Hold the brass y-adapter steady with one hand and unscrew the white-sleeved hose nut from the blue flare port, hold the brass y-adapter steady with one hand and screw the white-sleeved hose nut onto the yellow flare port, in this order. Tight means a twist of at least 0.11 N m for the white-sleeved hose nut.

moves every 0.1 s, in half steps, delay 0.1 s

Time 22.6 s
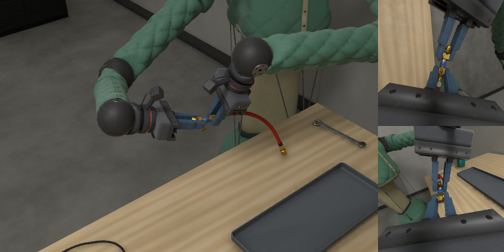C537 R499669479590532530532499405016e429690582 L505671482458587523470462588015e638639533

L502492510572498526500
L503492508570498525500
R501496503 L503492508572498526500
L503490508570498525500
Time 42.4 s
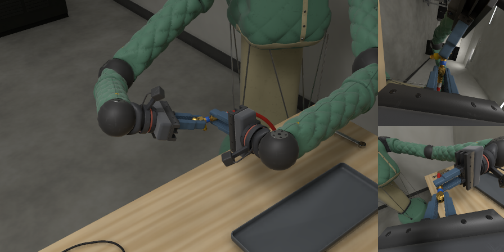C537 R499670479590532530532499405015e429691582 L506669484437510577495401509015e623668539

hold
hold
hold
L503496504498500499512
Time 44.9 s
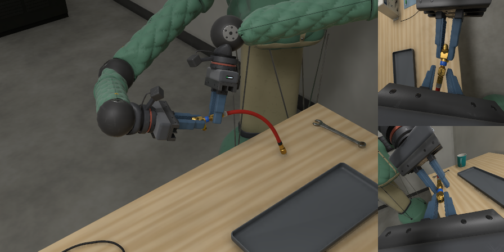C537 R499669479590532530533499405015e429691581 L506671480483584448473547584027e638604536

L504490497415500470500
L505490498416500468500
L502490501423500471500e400486518
L501490503439500479500e413498515
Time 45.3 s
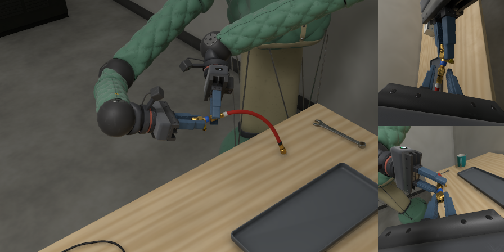C537 R499669479590532530533499405015e430691581 L507669479495541409489591541027e624592541

L501492503460500487500
L504494502
L504496502495500497473
hold
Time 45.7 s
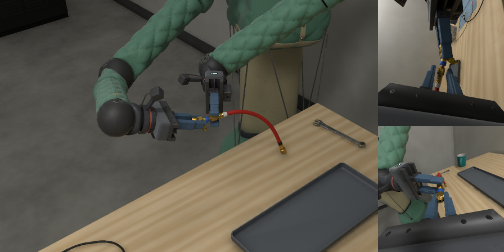C537 R499670479590532530533499405015e430691581 L506668479497511401499599511027e613590544

hold
hold
hold
hold
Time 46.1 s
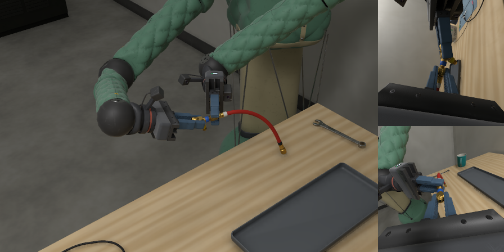C537 R499669479590532530532499405015e430690581 L507668479497510401499599510015e612590544

L504498502505498503500
L504498502517498506500
L503500504534498512500
L503502504550498520500
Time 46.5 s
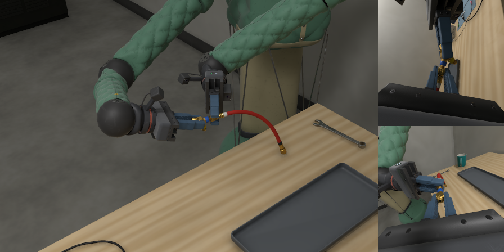C537 R499670479590532531533499405015e430691581 L507669479497513401498599513015e614590544

L502502505564498524500
L502502505569500527500
L499502506569500527500
L499502506569498527500e547556481
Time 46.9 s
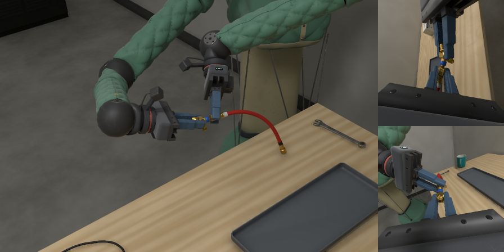C537 R499669479590531530532499405016e430691581 L507670480493554416484582555015e628594540

L498500508572498526500
L498500508572498526500
L500500509569498527500
L500498509569498527500
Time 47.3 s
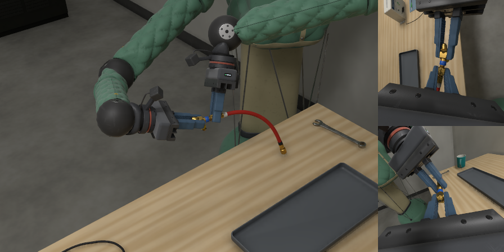C537 R499669479590531530532499405016e429691582 L506671481482587453472541587015e639605536

L499496511569498527500
L499496511571498528500
L499496511572498526500
L500494509570500525500
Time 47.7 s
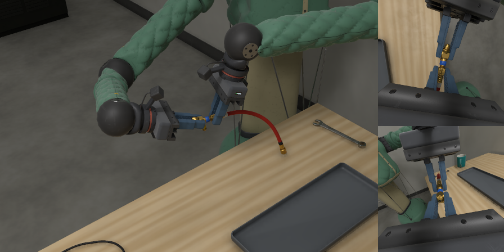C537 R499669479590532530532499405016e429690582 L506671482465594500468488594015e642623533

L500492509568498524500
L502492510570498525500
L502492510569498527500
L503492508569498527500
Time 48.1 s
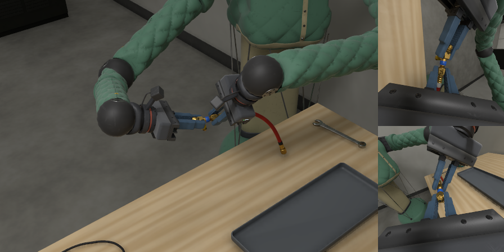C537 R499669479590532530532499405016e429690582 L506670483450575544474438574015e636641533

L503490508570498525500
L503490508568498524500
L502492505562500523500
L503492504549500517500
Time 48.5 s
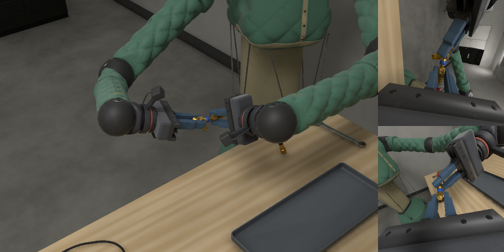C537 R499669479590533530532499405016e429690582 L506669484440535572487407534015e628659536

L502494505532500511500
hold
L505496504
hold
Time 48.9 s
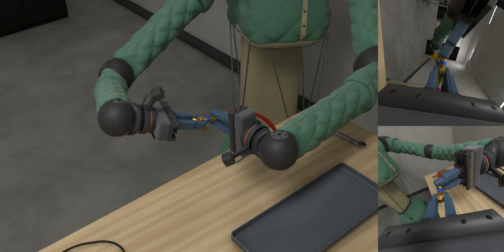C537 R499670479590533530532499405015e429690582 L506669484437510577495400509015e624667538

hold
L503496504500500500512
hold
hold
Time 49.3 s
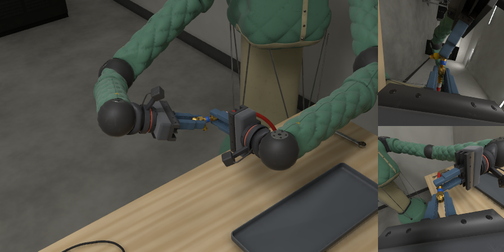C537 R499670479590532530532499405015e429690582 L506668484437509577495400508015e624667538

hold
hold
hold
hold
hold
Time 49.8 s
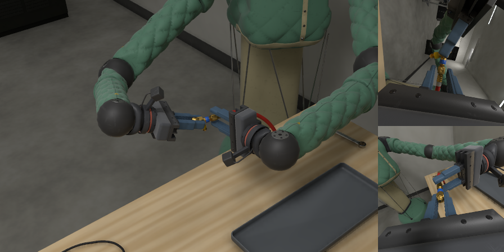C537 R499670479590532530532499405015e429690582 L506668484437509577495400508027e624668538

L500498504488500497500
L500500504473502491500
L501500503451502483500
L502502501431500473500
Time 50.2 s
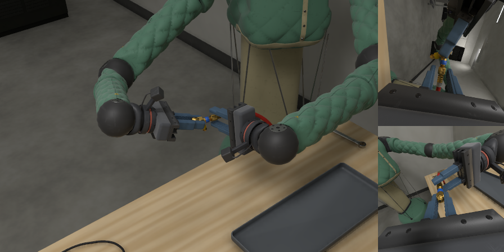C537 R499670479590532530533499405015e429690581 L505669484439521576492402520027e625665538

L504502497419500470500
L504502497415502470500
L504502495413502469500
L503500495413502469500
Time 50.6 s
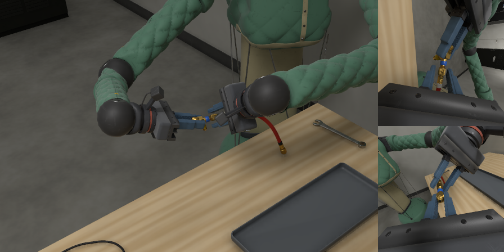C537 R499669479590532530532499405015e429690582 L505670484446564555477427564027e634647534

L503500495416502468500
L505498494414502467500
L507496495415502470500
L505494494415502470500
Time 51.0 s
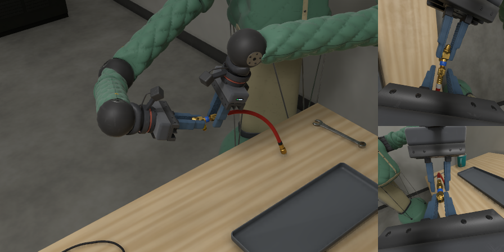C537 R499669479590532530533499405015e429690582 L506671482464593504469484594027e641625533

L505494494415500470500
L504492495413502469500
L504492497415502470500
L504490497414502467500e415432523
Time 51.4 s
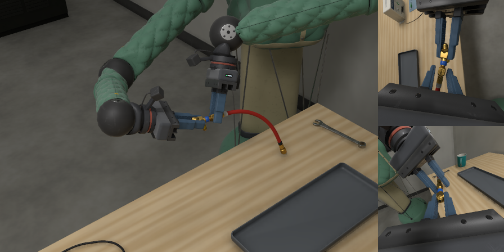C537 R499669479590532530533499405015e429690581 L507671480484580442475554580027e638602537

L504490497416500468500
L504488497413500469500
L502490501422500473500
L502490501439500479500
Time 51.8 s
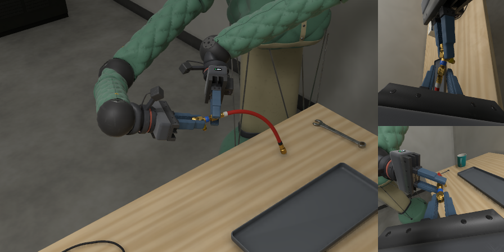C537 R499669479590532530533499405015e430690581 L507669479496534406491593534027e622589542

L503492504460500485500
L504494502481500493500
L504496502495500497473
hold
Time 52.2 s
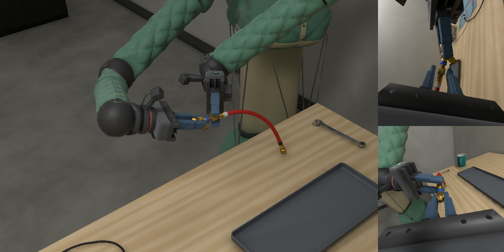C537 R499670479590532530533499405015e430690581 L507668479497511401499599511027e612588545

hold
hold
hold
hold
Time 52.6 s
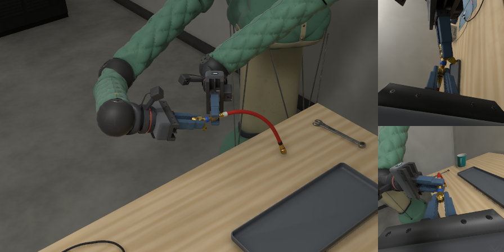C537 R499670479590532530532499405015e430690581 L507668479497511401499599511015e611588545

L503496504505498503500
L503498504516498508500
L503500504531498513500e530514488
L503502504550500520500
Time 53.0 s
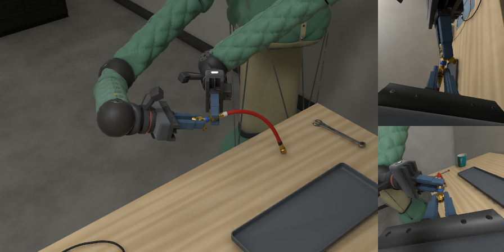C537 R499670479590532531533499406015e430690581 L507669479497519402496598519015e613588545

L502502505564500524500
L502502505569500527500
L499502506570498525500
L498502508570498525500
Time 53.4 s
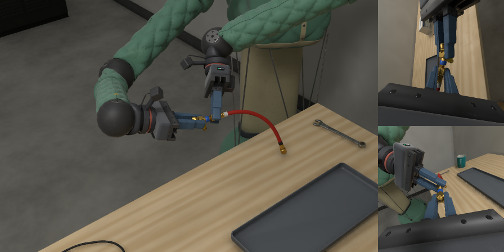C537 R499669479590531530532499405016e430691581 L507670480492559420482578560015e628591541

L498502508571498528500
L500500509569498527500
L500498509569498527500
L500498509567498526500
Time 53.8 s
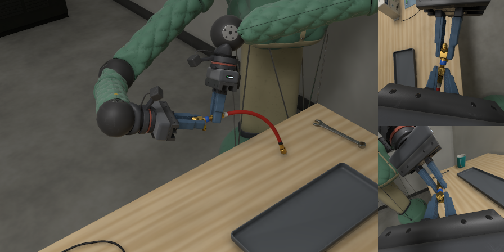C537 R499669479590532530532499405016e429691582 L507671481480589459471534589015e639603537

L499498511569498527500
L499496511570498525500
L500494509572500526500
L500494509569498527500
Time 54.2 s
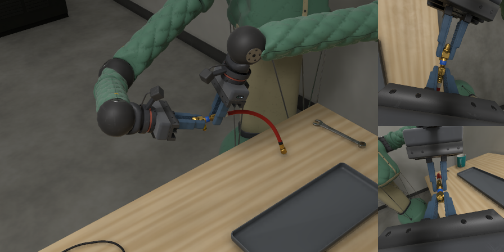C537 R499669479590532530532499405016e429690582 L506671482464593506468481593015e642621534

L502494510570498525500
L502492510568498524500
L500492509568498524500
L503492508570498525500
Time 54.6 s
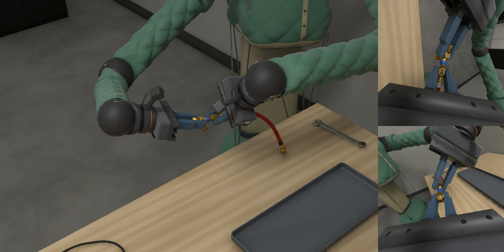C537 R499669479590532530532499405016e429690582 L506670484449571549475434571015e637640533

L501490507570498525500
L504490506570498525500
L504492506564498524500
L505492504550500520500
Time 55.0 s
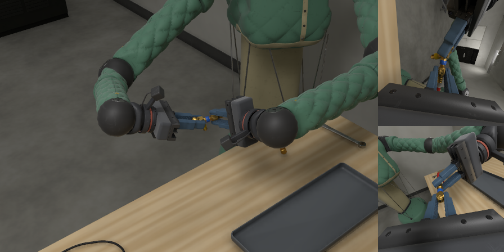C537 R499669479590533530532499405016e429690582 L506669484439529574489405528015e629657536

L503494504530500512500
L503494504513500504500
hold
hold
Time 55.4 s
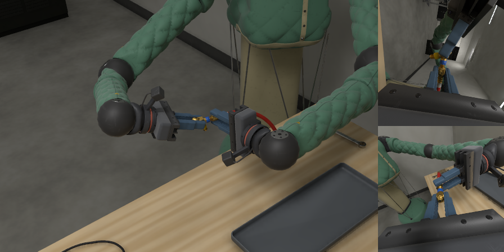C537 R499670479590533530532499405015e429690582 L506668484437510577495401509015e625667538

hold
L503498504498500499512
hold
hold
hold
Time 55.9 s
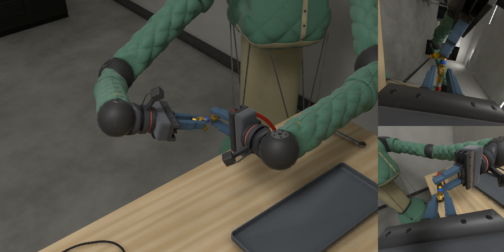C537 R499670479590532530532499405015e429690582 L506668484437510577495401509027e625667538

L503498504490500497500
L501500503473502491500
L501500503452502484500
L501500503432502476500
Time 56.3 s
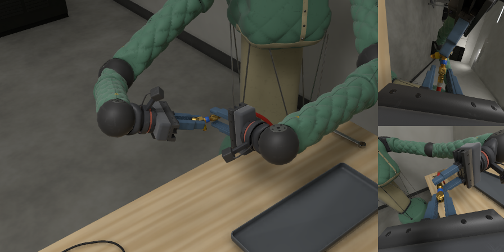C537 R499670479590532530533499405015e429690582 L506669484439521576492403521027e626664537

L503502499417500469500
L502500496413500469500e528390484
L504502495413502469500
L505500494413502469500
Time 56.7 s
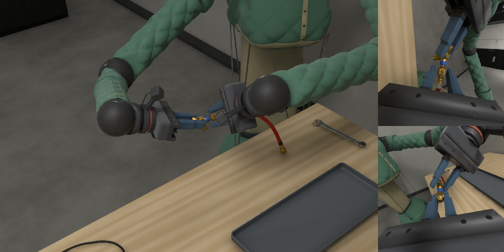C537 R499669479590532530532499405015e429690582 L506670484448570549476433570027e635645534

L505500494416502468500
L505498494416502468500
L504496495415502470500
L504494495413502469500
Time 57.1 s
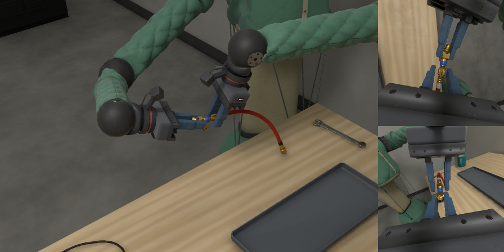C537 R499670479590532530533499405015e429690581 L506671482467594497469491595027e641621534

L504494495415500470500
L504492495413502469500
L504492495415502470500
L504492495414502467500
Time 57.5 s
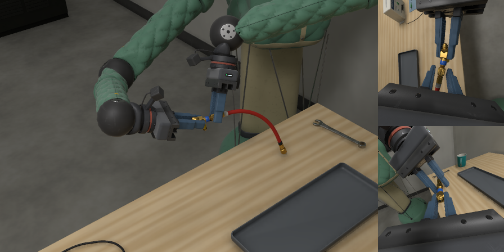C537 R499669479590532530533499405015e429690581 L507670480484580442475553581027e637598538

L504492497414500467500
L503490499413500469500
L502488501422500473500
L502490501437500478500
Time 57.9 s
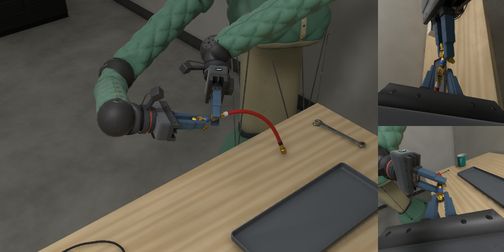C537 R499670479590532530533499405015e430690581 L507669479495534406491593534027e621585544

L502492501460500485500
L503494504481500493500
L503494504494498499473
hold
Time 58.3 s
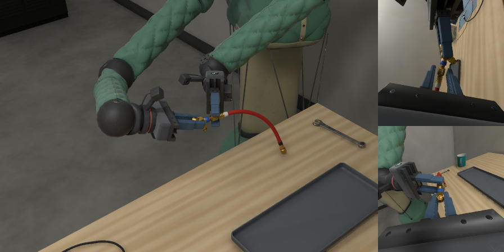C537 R499670479590532530532499405015e430690581 L507668479497511401499599511027e610585547

hold
hold
hold
hold
L504498502505500503500
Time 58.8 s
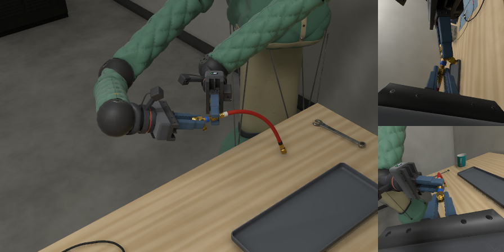C537 R499670479590532530532499405015e430690581 L507668479497511401499599511015e609585547

L504498502517500506500
L504500502534500512500
L503502504551498518500
L502502505564498524500e569528478
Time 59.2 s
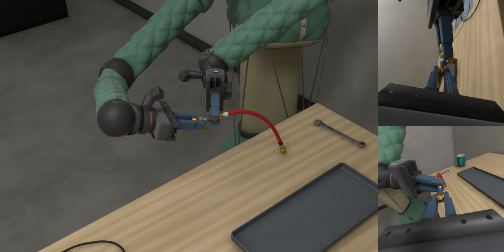C537 R499670479590532530532499405015e430691581 L507669479497519402496598519015e614585546

L502504505567498526500
L499502506569500527500
L498502508571500528500
L498502508571498528500
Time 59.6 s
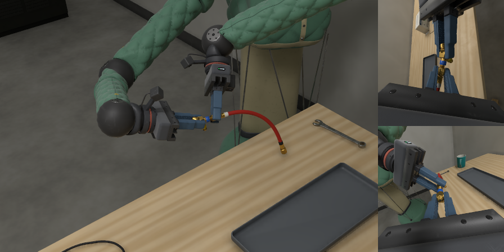C537 R499669479590531530532499405016e430691581 L507670480491564424480574564015e630590541

L498502508572498526500
L500500509569498527500
L499498511571498528500
L499498511569498527500
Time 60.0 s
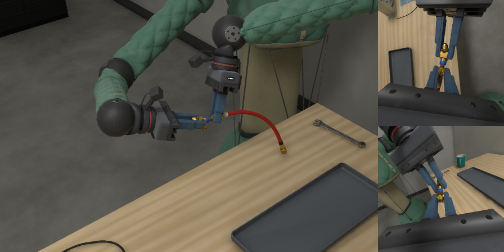C537 R499669479590532530532499405015e429691581 L507671481478591465470528591015e640604536

L499496511570498525500
L499496511570498525500
L500494509570498525500
L502494510569498527500
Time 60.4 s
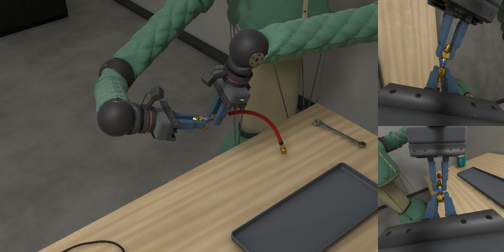C537 R499669479590532530532499405016e429691581 L506671482464593506468481593015e641624533

L502492510571498528500
L502492510570498525500
L503492508570500525500
L501492507568500524500
